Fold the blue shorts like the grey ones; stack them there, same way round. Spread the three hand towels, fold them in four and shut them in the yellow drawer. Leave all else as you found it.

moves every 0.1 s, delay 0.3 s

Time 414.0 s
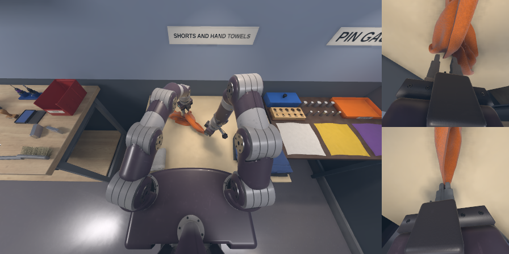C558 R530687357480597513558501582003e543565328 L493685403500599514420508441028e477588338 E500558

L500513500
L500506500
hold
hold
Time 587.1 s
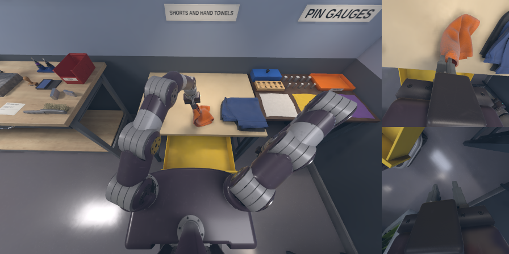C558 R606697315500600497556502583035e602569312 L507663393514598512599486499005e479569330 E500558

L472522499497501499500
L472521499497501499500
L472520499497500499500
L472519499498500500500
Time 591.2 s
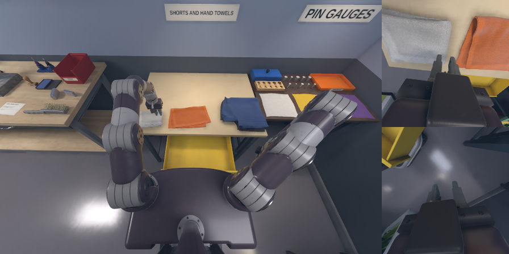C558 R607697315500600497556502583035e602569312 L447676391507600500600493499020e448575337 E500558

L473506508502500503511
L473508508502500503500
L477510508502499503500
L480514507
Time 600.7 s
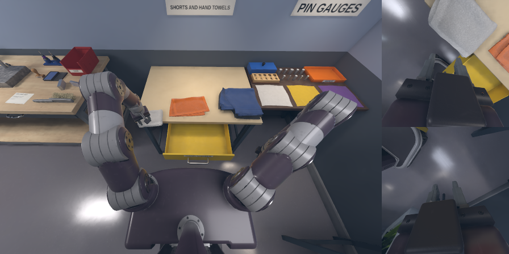C558 R607697315500600497556502583035e602569312 L428673373497599514586496550050e440560324 E500558

L499507497509491500500
L500507495509491500500
L499506494509491500500
L499505495509491499500
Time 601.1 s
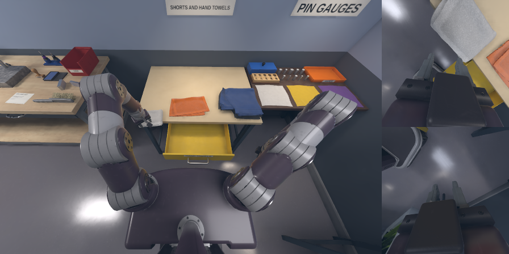C558 R607697315500600497556502583035e602569313 L427677372493597525579490560055e440561323 E500558

L499504494509491499500
L500503493509491498500
L500502493509492498500
L500501493509492498500
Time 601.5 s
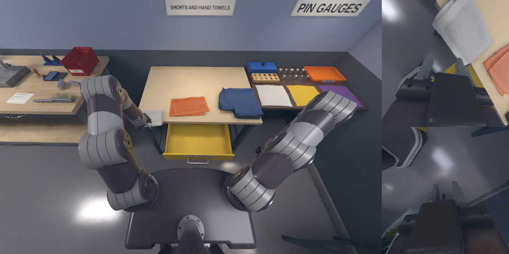C558 R607697315500600497556502583035e602569313 L427680370490593536571481568055e440562323 E500558

L500500492509492498500
L500500492509492498500
L500498492509492498500
L500499492510492497500
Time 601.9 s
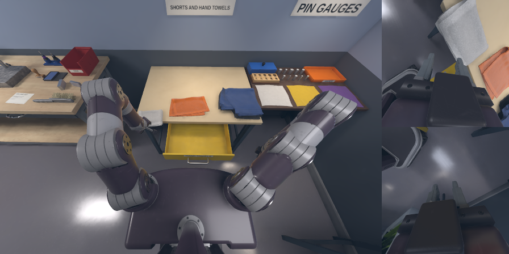C558 R607697315500600497556502583035e602569313 L428681367488588546561470573055e440563322 E500558

L497503499510494497500
L493508507511495497500
L492511510512496496500
L493511509512497495500
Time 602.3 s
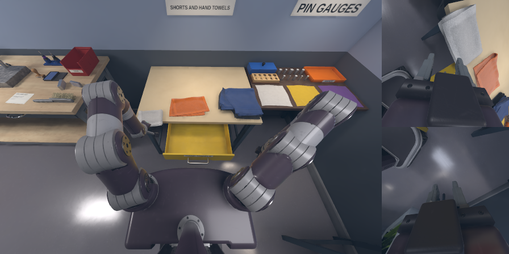C558 R607697315500600497556502583035e602569313 L428681365485581556551458575055e439565321 E500558

L494509507512497494500
L496509505512497493500
L498508503512497492500
L499507503512497492500
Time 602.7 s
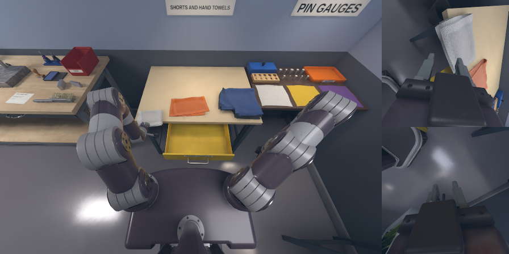C558 R607697315500600497556502583035e602569313 L425685369486572568544443569055e435574323 E500558

L501506501512497491500
L502506499512498490500
L503505498512498490500
L503504497512498489500
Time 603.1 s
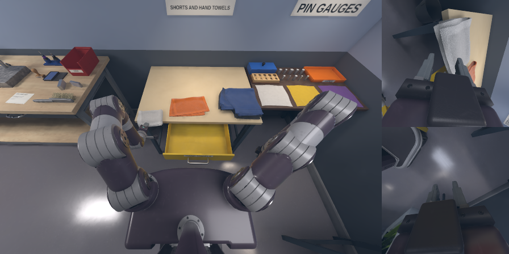C558 R607696315500600497556502583035e602569313 L424689371490561579533427560055e430583325 E500558

L504503495512498488500
L505501493512498488500
L506500491513498487500
L506499491512498487500
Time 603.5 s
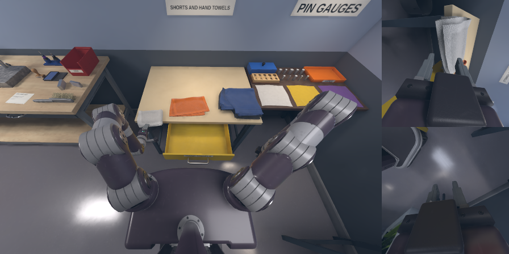C558 R607697315500600497556502583035e602569313 L426691370496548588518414547055e426594324 E500558

L503499494508499492500
hold
hold
L500499499
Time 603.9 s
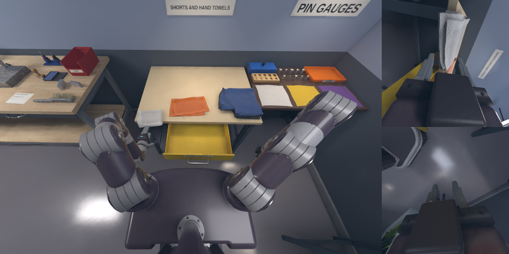C558 R607696315500600497556502583035e602569313 L428691367500533595501405533055e422604322 E500558

hold
hold
L500500500
hold
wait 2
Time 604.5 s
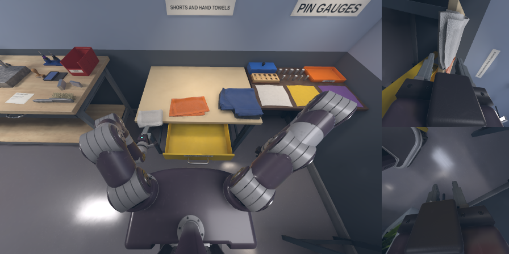C558 R607697315500600497556502583035e602569313 L428691367500531595500405531055e422605322 E500558

L500502503501500500505
L501504509502500500513
L502506514502500500500
L502506518503500499500
L501505520
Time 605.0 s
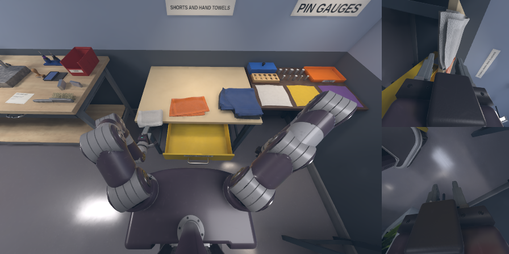C558 R607697315500600497556502583035e602569313 L428692368500531595500405531060e422606322 E500558

L501505520
L500504520
L499503519
L499502517
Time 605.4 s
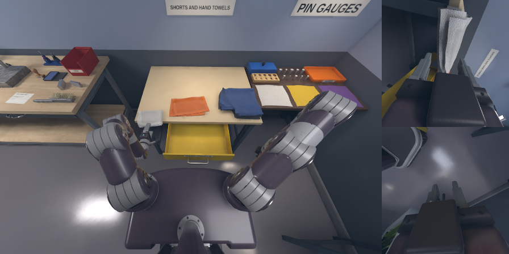C558 R607697315500600497556502583035e602569313 L429695375501527596499404527068e425610325 E500558

L499500513
L499499507
hold
hold
